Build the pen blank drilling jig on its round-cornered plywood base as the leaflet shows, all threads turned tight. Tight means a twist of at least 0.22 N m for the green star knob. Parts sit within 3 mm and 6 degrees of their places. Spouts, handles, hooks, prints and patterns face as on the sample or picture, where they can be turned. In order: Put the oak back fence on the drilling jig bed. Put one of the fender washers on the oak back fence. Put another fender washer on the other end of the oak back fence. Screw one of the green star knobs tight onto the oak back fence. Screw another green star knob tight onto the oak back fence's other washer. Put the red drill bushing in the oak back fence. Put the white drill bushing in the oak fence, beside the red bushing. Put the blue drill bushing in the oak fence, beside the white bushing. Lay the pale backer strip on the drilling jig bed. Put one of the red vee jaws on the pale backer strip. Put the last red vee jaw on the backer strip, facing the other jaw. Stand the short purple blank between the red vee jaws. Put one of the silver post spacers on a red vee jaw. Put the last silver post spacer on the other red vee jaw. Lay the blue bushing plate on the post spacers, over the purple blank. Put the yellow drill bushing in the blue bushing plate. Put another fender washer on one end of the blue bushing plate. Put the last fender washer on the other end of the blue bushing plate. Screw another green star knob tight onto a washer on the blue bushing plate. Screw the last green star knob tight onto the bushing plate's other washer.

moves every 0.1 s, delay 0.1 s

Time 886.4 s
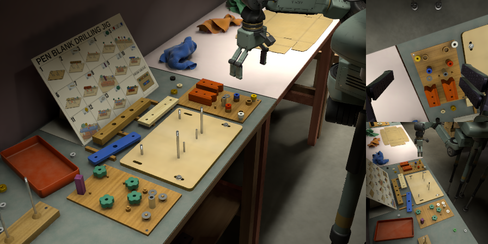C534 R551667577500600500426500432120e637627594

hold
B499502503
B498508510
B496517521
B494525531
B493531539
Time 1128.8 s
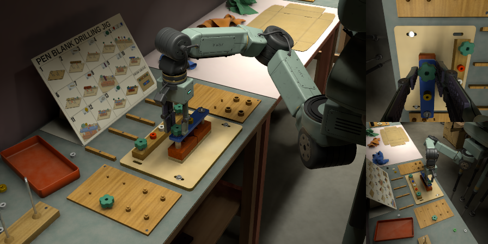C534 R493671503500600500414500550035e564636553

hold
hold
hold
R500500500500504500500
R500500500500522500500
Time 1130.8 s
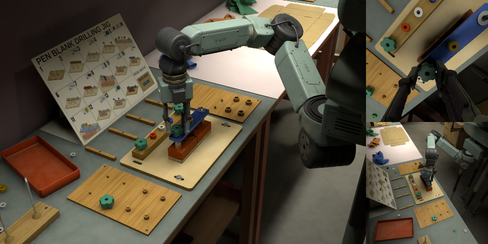C534 R493671504500600500596500527034e569626550

R500500500500502500515
hold
hold
hold
hold
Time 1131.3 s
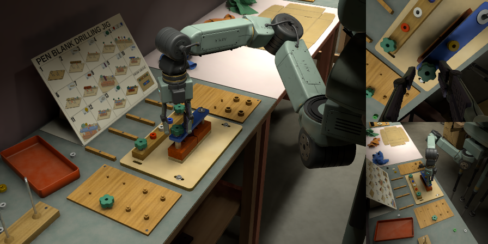C534 R493671504500600500597500526049e569626550

hold
R499499500
R499490499500499500500
R497482496500495500500e492497497
R486481485500481500500
R475487475500467500500
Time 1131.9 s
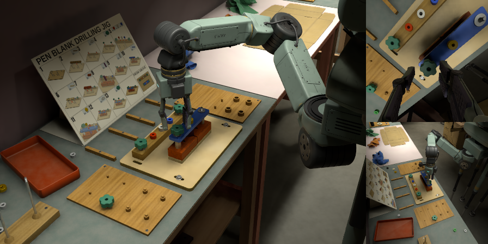C534 R492666502500600500595500532049e568625550

R468497468500459500500
R467507466500456500500
R466513464500454500500
R466514465500454501500
R465514465500453501500
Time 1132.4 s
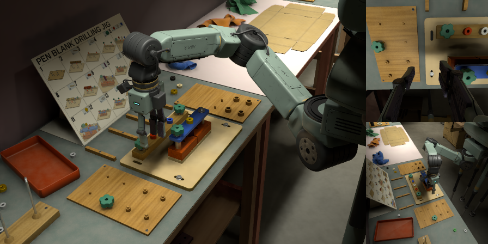C534 R475667484501600500544500590049e543629542

R466515465500454501500
R467515465500455501500
R467515466500456501500e469506471
R468516468500457501500e472504470
R471517471500461501500
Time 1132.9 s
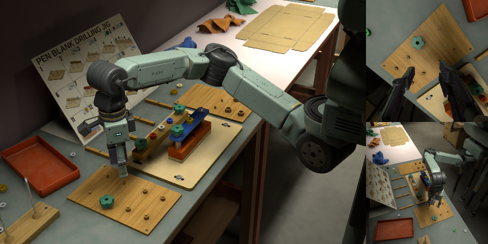C534 R457675465501600500461500592049e521636527

R478517479499472501500
R486516487499483501500
R494509495500492501500
R499503499
hold
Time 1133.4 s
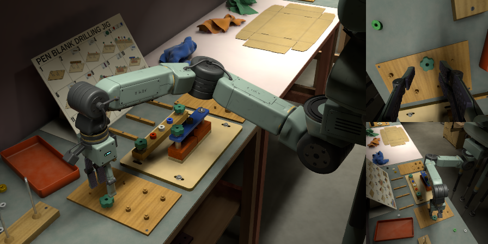C534 R449682457500600501429500570049e512641517

hold
R500507500
R500515500
R500520500
R500521500
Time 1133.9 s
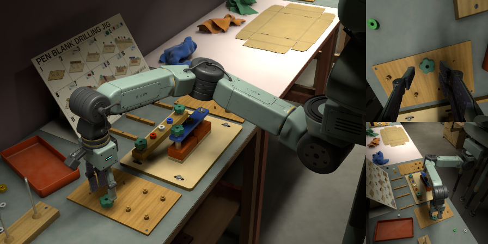C534 R449686457500600501429500571049e512642518

R500516500
R500510500
R500505500
hold
hold
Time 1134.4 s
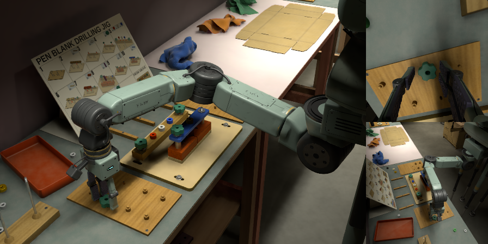C534 R449692457500600501429500571049e512646519

hold
R500500500499500500460
R500500500499500500460
R500500500500500500460
R500500500500500500460
R500500500500500500465
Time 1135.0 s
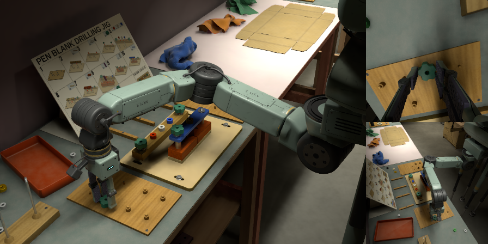C534 R449692457500600500429500571035e512646519

hold
hold
hold
R500494500
R500485500
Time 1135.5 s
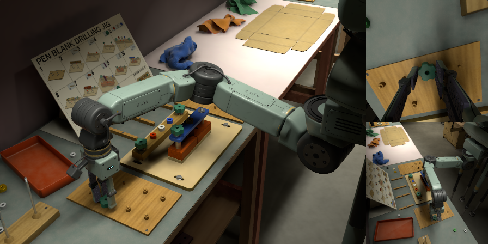C534 R449692457500600500429500571034e512646519

R502473503500497500500
R506463507500493500500
R512458514500487500500
R519462523500479500500e519479515
R525470532500472500500e527480524
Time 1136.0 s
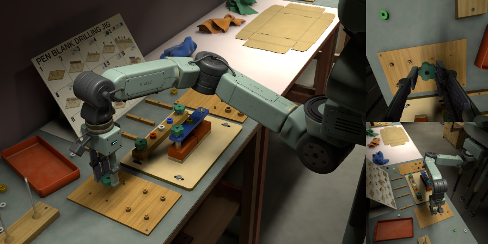C534 R452675461500600500420500560034e515639520

R530479537500467499500e530490529
R532486539500464499500e533494531
R533490540500463499500e537494531
R533490540500463499500e536498528
R533490540501463499500e539496525
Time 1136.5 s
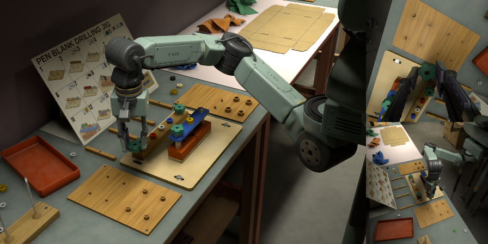C534 R469665481499600500400499500034e532633536

R532491540501464499500e540497523
R533490541500463499500e542496521
R532490540500464499500e544494518
R533490540500463499500e546494515
R533490540500463500500e546495512
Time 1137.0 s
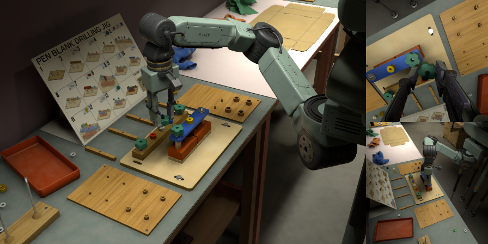C534 R486660503500600500422500437034e555631548

R532490540500463500500e545496509
R532491540500464499500e542499507
R533493540500463499500e543500505
R531501538500465500500e538508506
R528512535501468500500e537510505
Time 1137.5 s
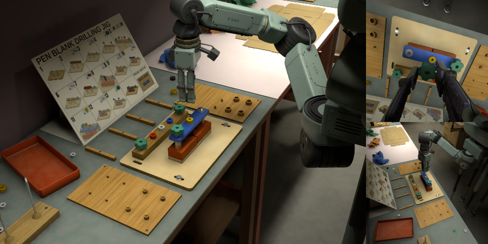C534 R503655525500600499480499402034e579630554

R521521526501476499500e528514505
R510523513500487499500e515515505
R503518504500495500500
R500508500
hold
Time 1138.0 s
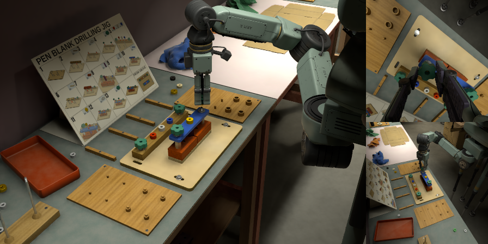C534 R511665534500600500509500400034e592637557

hold
hold
R500504500
R500507500
R500508500e503501500
R500507500e505493497
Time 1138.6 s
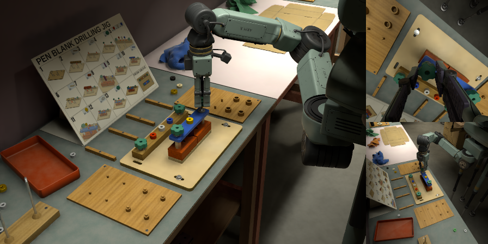C534 R511667534500600500509500400034e592638557

R500506500e506492497
R500505500500504500500e506492497
R500503500500523500500e507486494
R500502500500544500500e507484493
R500502500500554500500
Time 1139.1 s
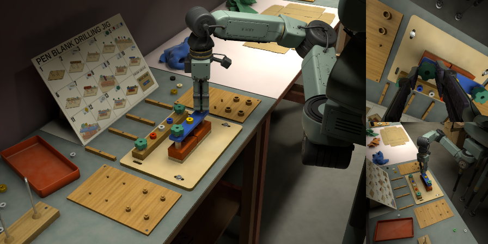C534 R511669534500600500485500401034e595633555

R500502500500555500500
R500502500500556500500e506484492
R500502500500556500500e501498499
R500502500500557500500e500500500
R500502500500557500500e500500499
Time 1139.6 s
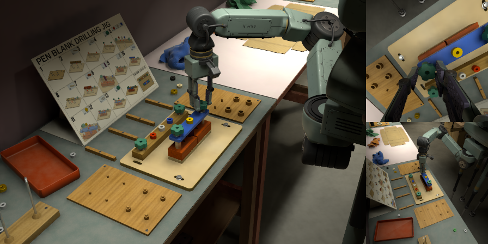C534 R511669534500600500408500462034e598625551

R500502500500556500500e500501500
R500502500500557500500e499501500
R500502500500557500500e499501501
R499502500500556500500e499501501
R499502500500557500500e499500500
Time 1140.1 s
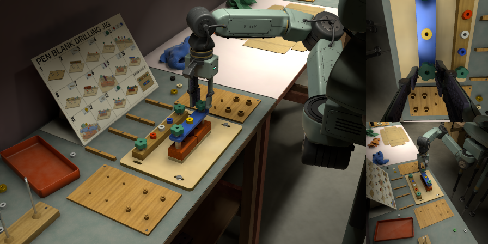C534 R511669534500600500420500560034e598625551

R499502500500557500500e499502501
R500502500500555500500e499502501
R500502500500556500500e500498499
R499502500500557500500e499500500
R499502500500557500500e498504502
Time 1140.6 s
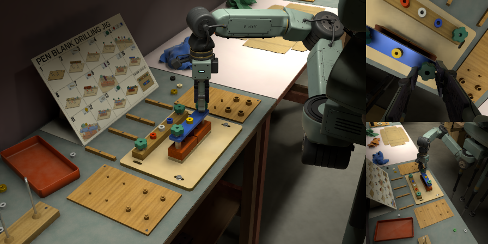C534 R511669534499600500513500599034e598625551

R499502500499556500500e500500500
R499502500499557500500e500500500
R499502500500557500500e499504502
R499502500500556500500e499501500
R500502501499556500500e500502501
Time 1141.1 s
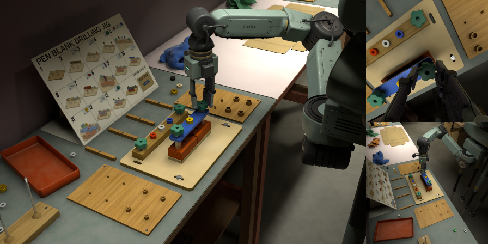C534 R511669534500600501592500538034e598625551

R500502501500553500500e501496498
R500502500500534500500
hold
hold
hold
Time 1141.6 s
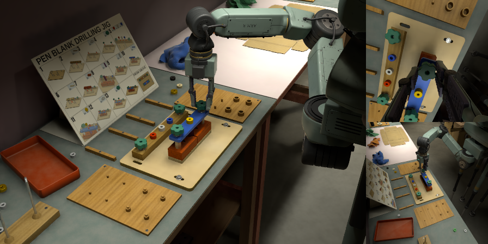C534 R511669534500600500598500478034e598623550

R499502500500500500511
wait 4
R500501500
hold
hold
R500500500500488500500
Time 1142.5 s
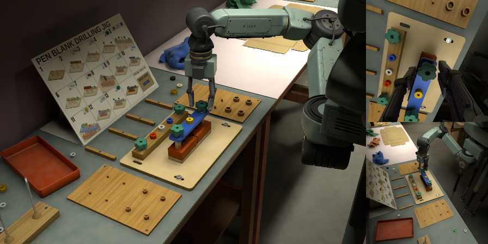C534 R511670534500600500598500478045e598624550

R500500500500466500500
R499500500500449500500
R500500500500445500500
R500499500500444500500e494516507
R500500500500445500500e496509504
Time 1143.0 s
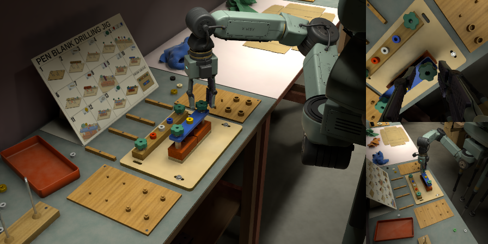C534 R511670534500600500591500542045e596632554

R500500499500443500500e499502501
R501500500500444500500e500498499
R501499500500445500500e500500500
R500499500500444500500e501498499
R500500500500444500500e499501500
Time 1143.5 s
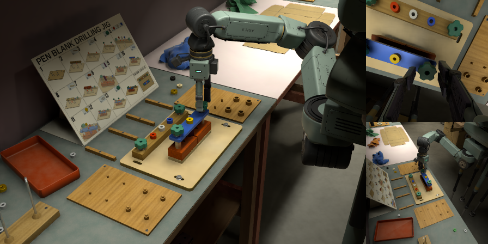C534 R511669534500600500509500600045e595634555

R501500500500443500500e500500500
R500500500500444500500e501499500
R500500500500444500500e500502501
R500501500500444500500e501500500
R500501501500444500500e500501500
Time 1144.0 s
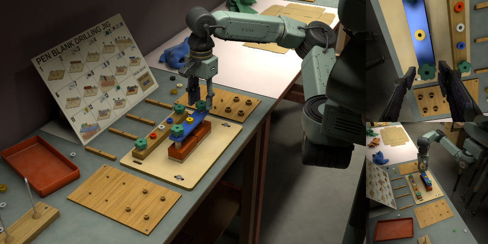C534 R511669534500600500419500558045e595634555

R500500501500444500500e500500500
R500499500500445500500e500499500
R500500500500443500500e500500500
R500500500500443500500e501498499
R500500501500444500500e499500500
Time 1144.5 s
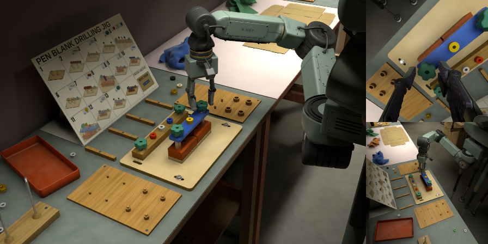C534 R511669534500600500409500459045e595634555

R500500501500445500500e500500500
R500500500500444500500e497507503
R500500500500444500500e495510504
R499500500500457500500e499502501
R500500500500479500500
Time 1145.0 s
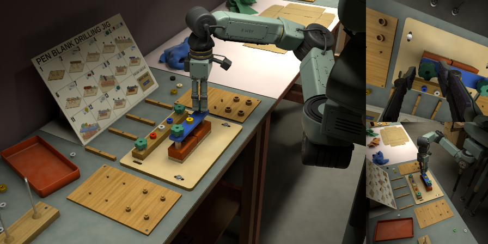C534 R511669534500600500491500400045e594636556

R500500500
hold
hold
R500500500500500500460
R500500500500500500460
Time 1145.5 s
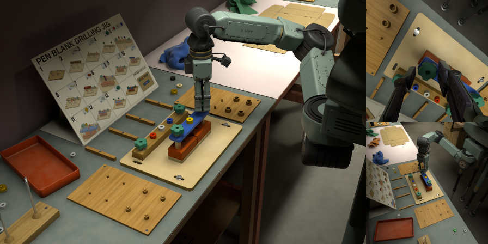C534 R511669534500600500509500400045e594636556

R500500500500500500460
R500500500500500500460
hold
hold
hold
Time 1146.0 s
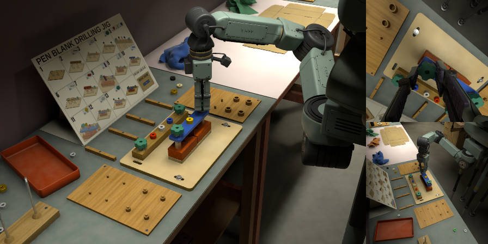C534 R511669534500600500510500400034e594636556

hold
R500500500500513500500e504490496
R500500500500535500500
R500500500500551500500
R500500500500555500500
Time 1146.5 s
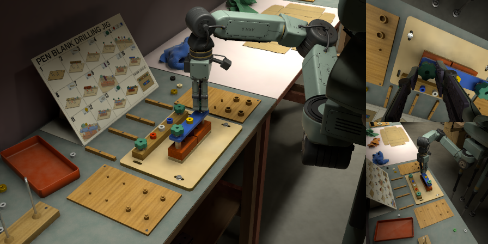C534 R511669534500600500475500403034e595632555

R500500500500555500500e505484492
R500500500500557500500e503489494
R500500500500556500500e501497498
R500500500500557500500e499504502
R500500500500556500500e499500500
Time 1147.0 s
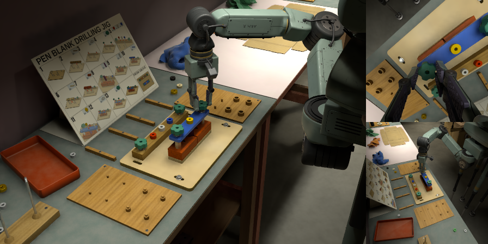C534 R511669534500600500404500472034e598625551

R500500500500556500500e499499500
R500500500500556500500e498503502
R499500499500556500500e499499500
R499500500500556500500e499499499
R499500500500557500500e499498499
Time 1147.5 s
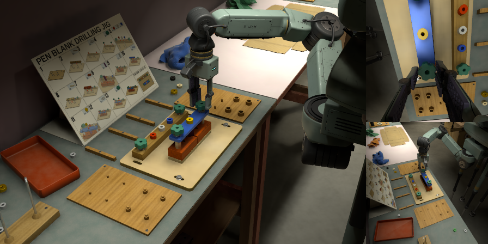C534 R511670534500600500428500569034e598625551

R499500500500556500500e499498499
R499500500500556500500e498501501
R499500500500557500500e499501501
R499500500499556500500e499500500
R499500500499557500500e498502501
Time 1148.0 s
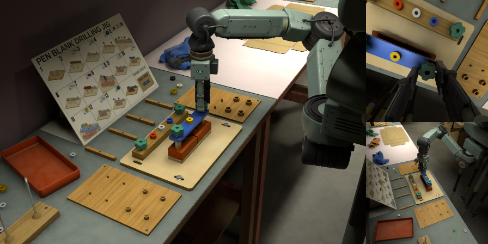C534 R511670534500600500524500597034e598625551

R499500501500556500500e499501500
R499500501500555500500e500498499
R499500501500556500500e500500500
R499500501500556500500e499502501
R499500501500556500500e500500500
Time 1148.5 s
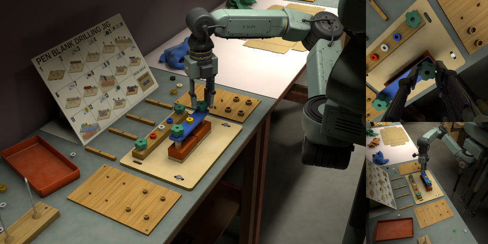C534 R511670534500600500596500528034e598625551

R499500501500544500500
R500500501500521500500
hold
hold
R500500501500500500511
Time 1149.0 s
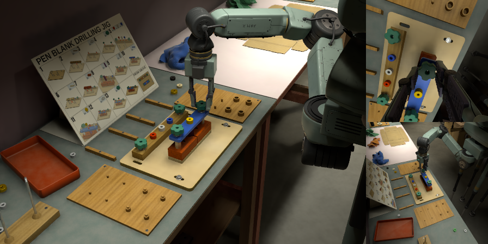C534 R511670534500600500598500478034e598623550

hold
hold
hold
R500500500500496500500
R500500500500477500500
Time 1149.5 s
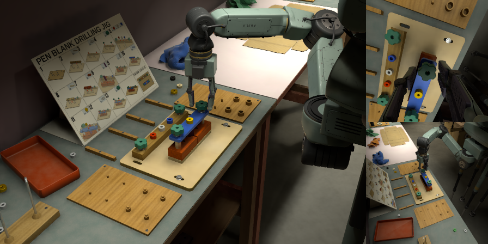C534 R511670534500600500598500479045e598623550

R500500499500456500500
R499500499500445500500e491529514
R500500500500445500500e491525511
R500500500500445500500e496509504
R500500500500445500500e500500500
